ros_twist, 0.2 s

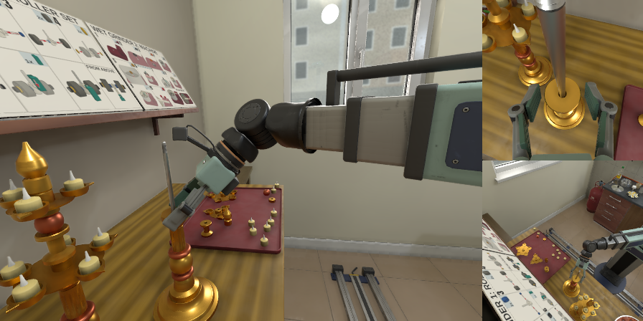R 675 -221 213, 70 26 -67, 35 -94 0, 62. Camera 474 121 403, 19 -95 -25, -98 -18 -6

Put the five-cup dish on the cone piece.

twist: {linear: {x: -0.020, y: -0.004, z: 0.010}, angular: {x: 0.00, y: 0.00, z: 0.00}}
gripper: {position: 0.062}
